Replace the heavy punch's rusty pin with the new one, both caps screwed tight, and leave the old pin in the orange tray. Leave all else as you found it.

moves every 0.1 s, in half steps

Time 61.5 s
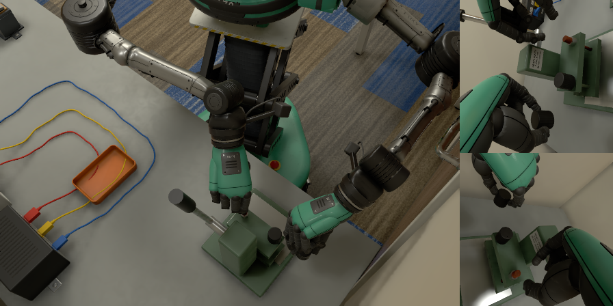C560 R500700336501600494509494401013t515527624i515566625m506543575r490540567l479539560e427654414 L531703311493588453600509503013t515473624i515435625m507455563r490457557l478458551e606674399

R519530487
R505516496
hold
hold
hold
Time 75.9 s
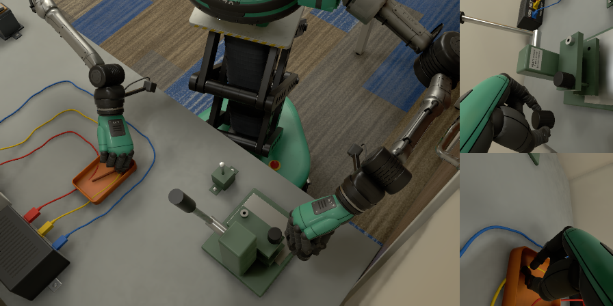C560 R424730374466591475546493411003t515534624i516559625m507544565r490542558l478541552e378664469 L531703311493588453600509501013t516474624i516435626m507455563r490457557l478458551e605674399

Rt500492500i499509500m500499505r500500502l500499504
Rm500500504r500497504l500499503
Rm499501504r500497504
Rm499501503r500498503l500500502
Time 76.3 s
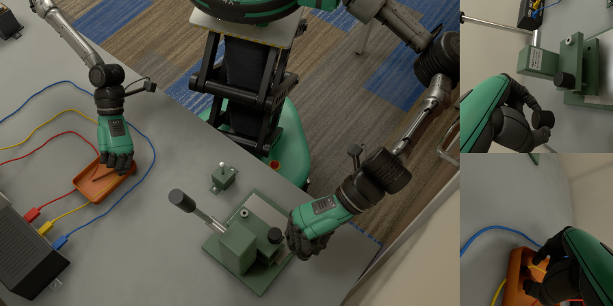C560 R424730374466591475546493411013t515527624i515567625m507544570r490539562l478540555e378664469 L531703311493588453600509501013t516474624i516435626m507455563r490457557l478458551e605674399

Rr500500502
R500492500m500500502
R500480500m500500502r500500502l501500502
R500464500r500500502
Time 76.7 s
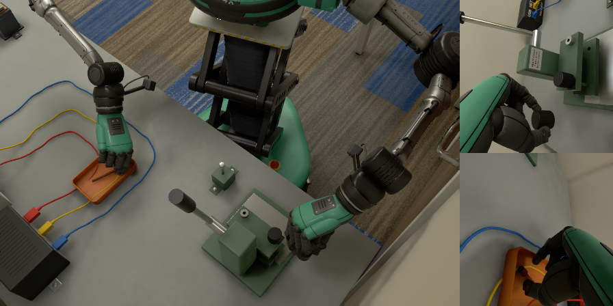C560 R424729374466591475546493411014t515526624i515568625m506544572r490539564l478540557e378663470 L531703311493588453600509501013t516474624i516435626m507455563r490457557l478458551e605674399

R501450502r500501501e497476503
R518446498501502497500m500499501r500501501l500500501e497476492 Lt499494499i500506498
R540452493502506493500e505484471
R574462488504512486500 Lt499492498i500508498
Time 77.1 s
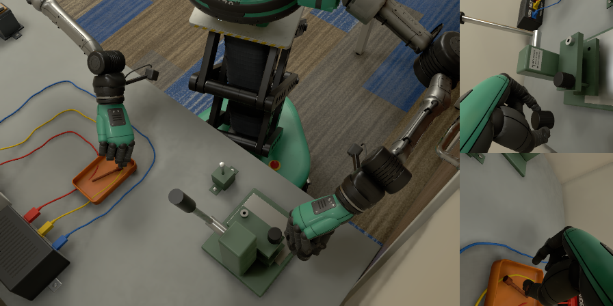C560 R430718373468592477543492410014t515526624i515568625m506543574r490540566l479540559e377659468 L531703311493588453600509501014t515474624i515436625m507455563r490457557l478458551e605674399

R599470486506516481500
R615472483508518479500
R618474482508518479500
R617476485506518479500
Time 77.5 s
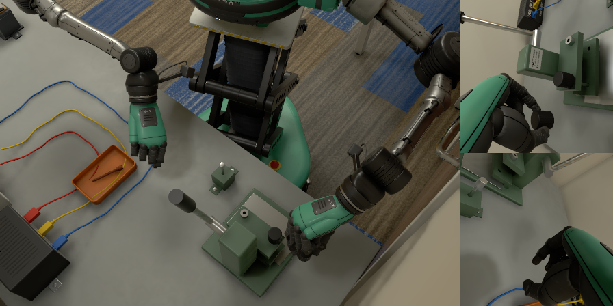C560 R453713370480597485530492405014t515526624i515568625m506543574r490540566l479540559e384661451 L531703311493588453600509501013t515473624i515435625m507455563r490457557l478458551e605674399

R617476485505518477500
R615476485505518477500
R611476486506518479500
R599480488506516481500
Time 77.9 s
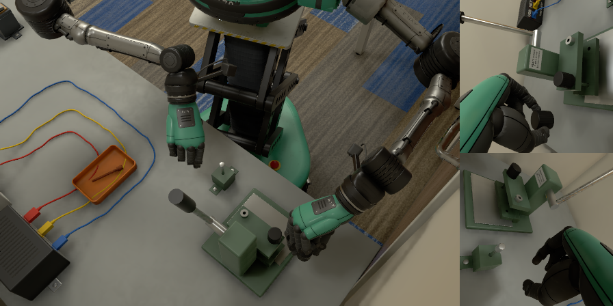C560 R477708367493599491516492402014t515526624i515568625m506543574r490540566l479540559e396663433 L531703311493588453600509501013t515473624i515435625m507455563r490457557l478458551e605674399

R587482488505514484500
R561494493503510489500
R534506495500506494500
R512512498499502496500
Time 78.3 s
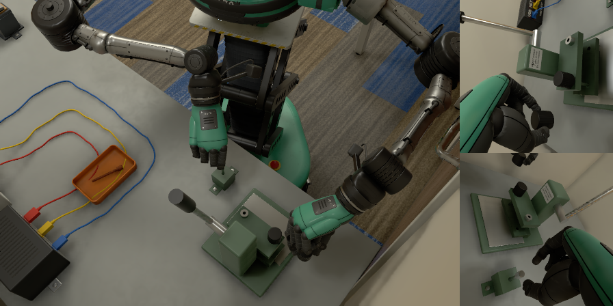C560 R488708365500600493509493401014t515526624i515568625m506543574r490540566l479540559e406664425 L531703311493588453600509501013t515473624i515435625m507455563r490457557l478458551e605674399

R504508501
hold
hold
R500514500i500499500
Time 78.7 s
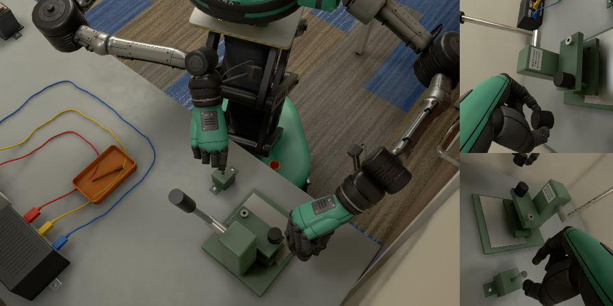C560 R488709365501600493510493401014t515526624i515568625m506543574r490540566l479540559e406665425 L531703311493588453600509501013t515473624i515435625m507455563r490457557l478458551e605674399

R502528499
R502532499
R503526501
R503516501
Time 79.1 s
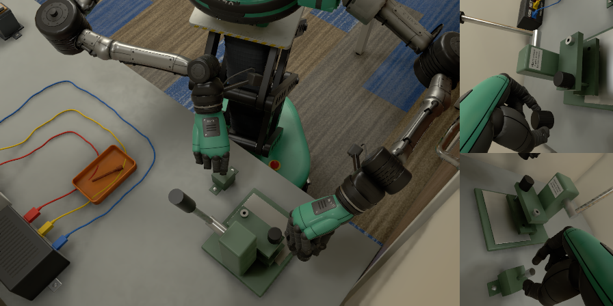C560 R489714365500600493510493401014t515526624i515567626m506543574r490540566l479540559e407668426 L531703311493588453600509501013t515473624i515435625m507455563r490457557l478458551e605674399

hold
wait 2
Rt500505500i500495500
R497498499
Rt500505500i500495500
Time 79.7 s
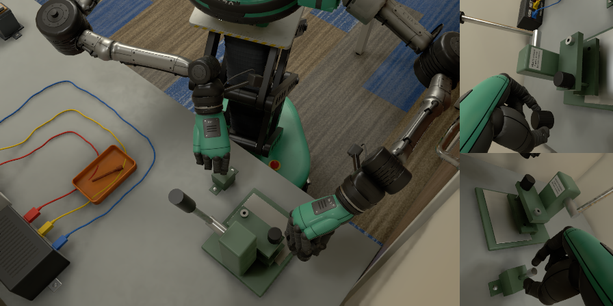C560 R489715365501600493510493401010t515529624i515565626m506543574r490540566l479540559e407668426 L531703311493588453600509501013t515473624i515435625m507455563r490457557l478458551e605674399

Rt499504500i500494500
Rt500504500i501494500
Rt500504500i501494500
Rt500504500i501494500
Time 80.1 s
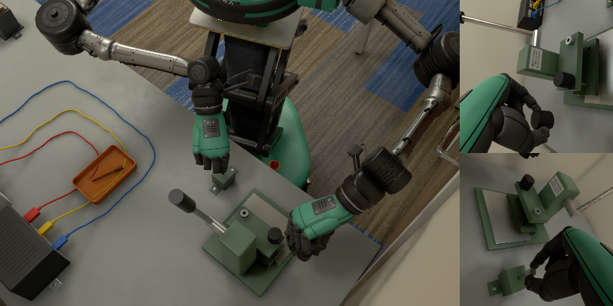C560 R489715365501600493510493401002t515534625i516558626m506543574r490540566l479540559e407668426 L531703311493588453600509501013t515473624i515435625m507455563r490457557l478458551e605674399

Rt500503499i500496499
Rt501507498i501492497m500500498r500501498l500500499
Rt501512496i502489495m500500497r500500497l500500497
Rm500500497l501500497
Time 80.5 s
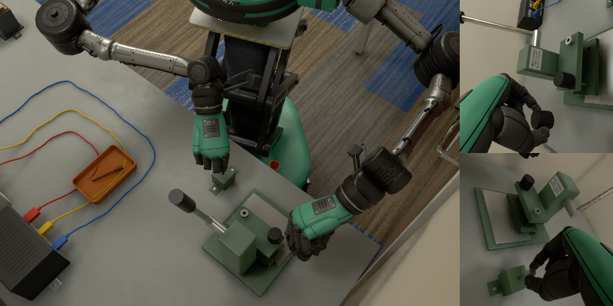C560 R489715365500600493510493401001t515534625i516556626m506543573r490540565l479540559e407668426 L531703311493588453600509501013t515473624i515435625m507455563r490457557l478458551e605674399

Rt501513496i502488496m500500497r500500497
Rm500500497r500500497l501501498
Rm500500497l500500498
Rm500500497r499500497l500500498
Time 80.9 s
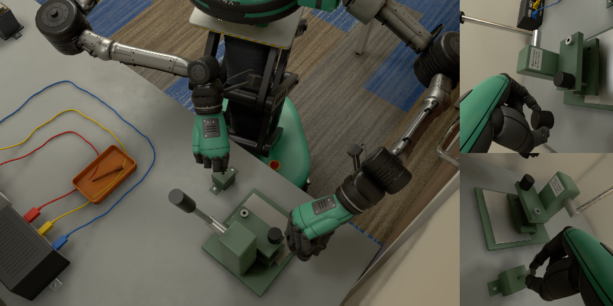C560 R489715365501600493510493401000t515535624i516556626m506543569r491540561l479540555e407668426 L531703311493588453600509501013t515473624i515435625m507455563r490457557l478458551e605674399

Rt502513496m500500497l500500498
Rm500500497r500501497l500501498
hold
Rm500501497r500501498l500501498
hold
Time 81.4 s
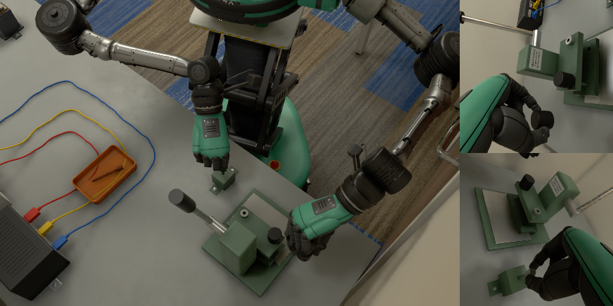C560 R489715365501600493510493401000t515535624i516556626m506544565r490541557l479541552e407668426 L531703311493588453600509501013t515473624i515435625m507455563r490457557l478458551e605674399

hold
R500488500m500501499r500502499l500501499
R500472500
R500452500
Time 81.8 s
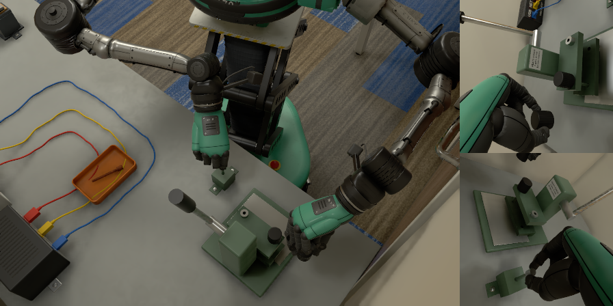C560 R489711365501600493510493401001t515535624i516556626m506545563r490543556l478542551e407667425 L531703311493588453600509501013t515473624i515435625m507455563r490457557l478458551e605674399

R503442497
R512438473
R524440444
R536444412
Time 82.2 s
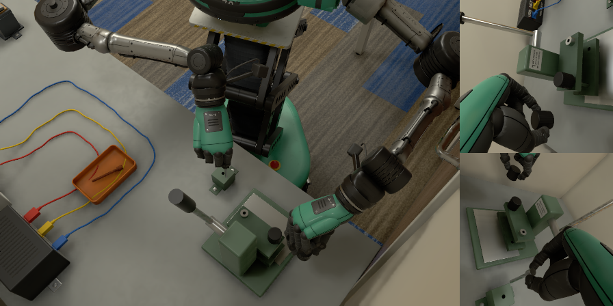C560 R492699358501600493510493401001t515535624i516556626m506545563r490543556l478542551e410661422 L531703311493588453600509501013t515473624i515435625m507455563r490457557l478458551e605674399

R545448393
R543454395
R538464410
R524486439t503512496
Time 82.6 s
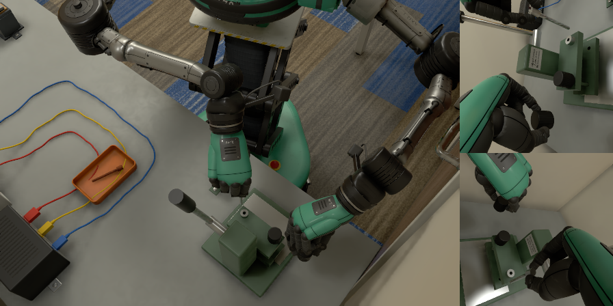C560 R500691338501600494510494401001t515535624i516556626m506545563r490543556l478542551e426655414 L531703311493588453600509501013t515473624i515435625m507455563r490457557l478458551e605674399

R513506468
R503512489
hold
hold
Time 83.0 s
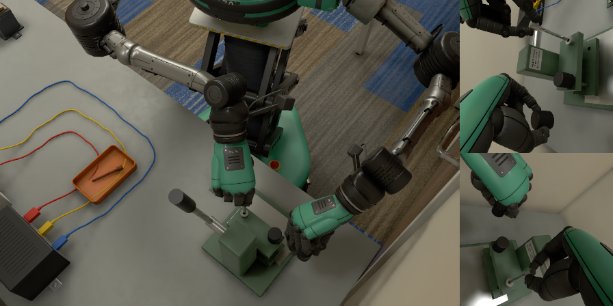C560 R501693335501600493510493401001t516535624i516556626m506545563r490543556l478542551e429655413 L531703311493588453600509501013t515473624i515435625m507455563r490457557l478458551e605674399

hold
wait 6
R498502501
R498504501
R501506502
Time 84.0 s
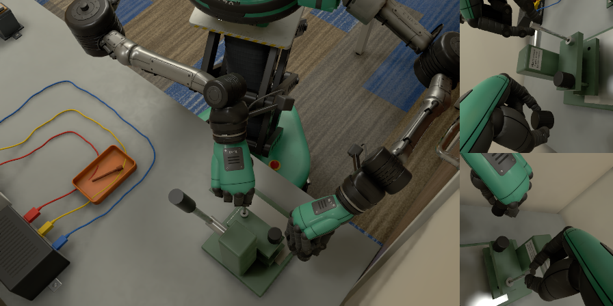C560 R501693335501600493510493401001t516535624i516556626m506545563r490543556l478542551e429656413 L531703311493588453600509501013t515473624i515435625m507455563r490457557l478458551e605674399

R501506502
R501508502
hold
hold
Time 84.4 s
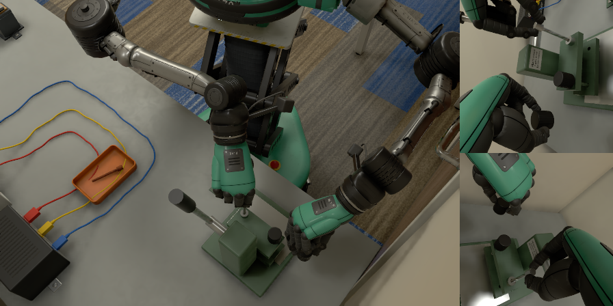C560 R501695335501600493510493401001t516535624i516556626m506545563r490543556l478542551e429656413 L531703311493588453600509501013t515473624i515435625m507455563r490457557l478458551e605674399

Lt499492499i502508498
R500498500
R500500500
R500508500
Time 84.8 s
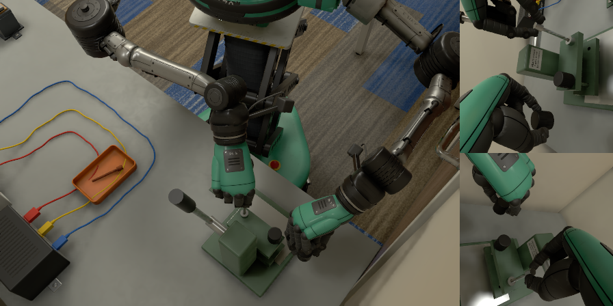C560 R501695335501600493510493401001t516535624i516556626m506545563r490543556l478542551e429656413 L531703311493588453600509501013t513473624i516435625m507455563r490457557l478458551e605674399

R500518500
R497530499
R497538499 Lt502492498i500508498
R499544498
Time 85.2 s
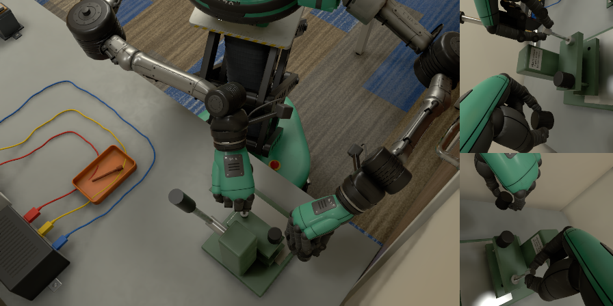C560 R501699335501600493510493401001t516535624i516556626m506545563r490543556l478542551e429659413 L531703311493588453600509501013t513473625i516435625m507455563r490457557l478458551e605674399

R500542500
R500536500
R501530502
R501522502
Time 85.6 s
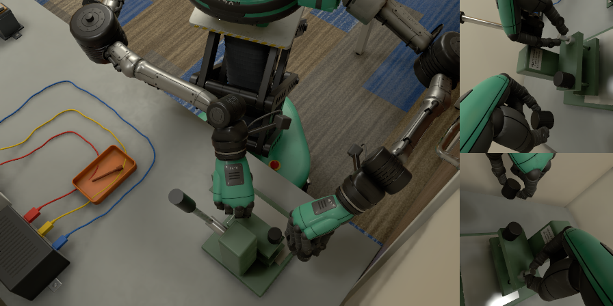C560 R500708335501600493510493401001t516535624i516556626m506545563r490543556l478542551e429662414 L531703311493588453600509501013t514473624i515435625m507455563r490457557l478458551e605674399

R501514502
R500508500
hold
hold
Rt501509498i501491497
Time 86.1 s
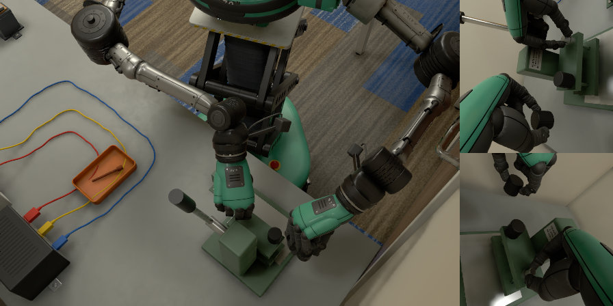C560 R501710335501600493510493401001t516535624i516556626m506545563r490543556l478542551e429663414 L531703311493588453600509501013t514473624i515435625m507455563r490457557l478458551e605674399

Rt500503499i500497499
Rt500499500i500501500
Rt500499500i500501500
Rt500498500i500502500
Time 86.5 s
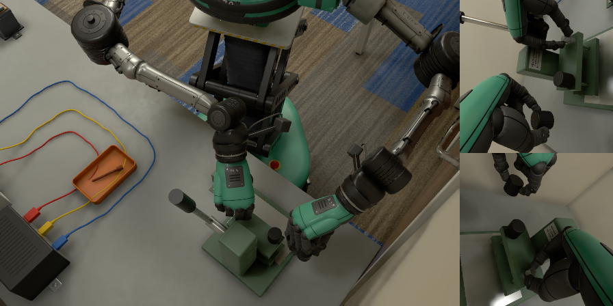C560 R501710335501600493510493401003t515533624i516558626m506545563r490543556l478542551e429663414 L531703311493588453600509501013t514473624i515435625m507455563r490457557l478458551e605674399

Rt500498500i500502500
Rt500494500i499507500m500500502r500499502l500499501
Rt500493500i499509500m500501504r500497503l501497503
Rt500496500i499507500m500499505r500498506l501498505
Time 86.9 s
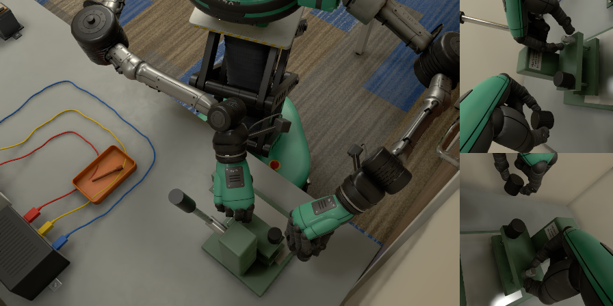C560 R501710335501600493510493401011t515528624i516564626m506545565r490541558l478541552e429663414 L531703311493588453600509501013t514473624i515435625m507455563r490457557l478458551e605674399

Rm500498507r500499504l500499503
Rm500498506r500500503l500501504
Ri500500499m500501503r500500502l500499504
Rm500500502l501499504
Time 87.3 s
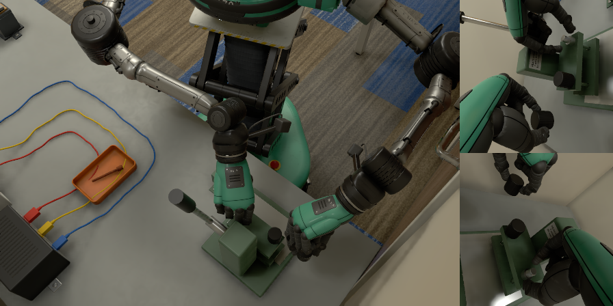C560 R501710335501600493510493401014t515527624i515567626m506544572r491540562l478540557e429663414 L531703311493588453600509501013t514473624i515435625m507455563r490457557l478458551e605674399

R500492500m500500502r500500502
R500482500m500500502r500500502
R501470502m500500502
R497462505r500500502 L499498503500498500500
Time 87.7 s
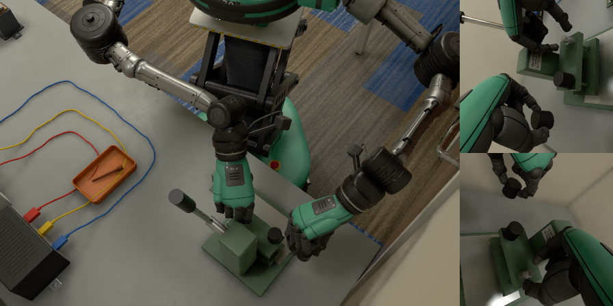C560 R501707335501600493510493401014t515527624i515567625m506544573r491540565l479539559e429662414 L531703311493588453600509501013t514473624i515435625m507455563r490457557l478458551e605674399

R481460519500502500500 L486492515500490500500
R460464538500506500500e451494516 L471484533500480500500
R433474554500508500500 L451472554502470499500
R409482557502508499500 L435464570501460497500
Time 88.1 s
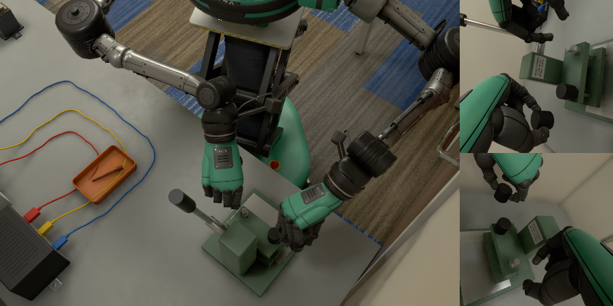C560 R493700341501600492506492400014t515527624i515567625m506544574r491540566l479539559e420660417 L526700317499588453599509514013t514473624i515435625m507455563r490457557l478458551e607672400

R388490543502508499500 L425462578501452497500
R378494527502506499500 L421468574500444500500
R377498517502504499500 L426488556501436502500
R381498516503504501500 L430508538501430502500
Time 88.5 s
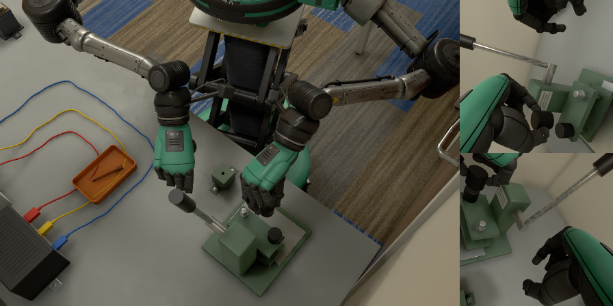C560 R470699348501600493502493400014t515527624i515567625m506544574r491540566l479539559e401659428 L511695331517588456587508549013t514473624i515435625m507455563r490457557l478458551e599677394

R395496514 L440524522500432500500
R411496512500504500500 L450532514500440500500
R434498509 L468536506499460498500
R452498507 L486534502499480498500
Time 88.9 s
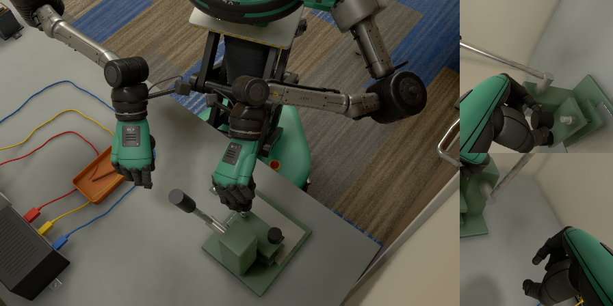C560 R451698351500600493500493400014t515527624i515567625m506544574r491540566l479539559e391659439 L501700335532588466560509579013t514473624i515435625m507455563r490457557l478458551e580687386

R476496504 L498520501
L501508502500498500500
L500502500
R500500500
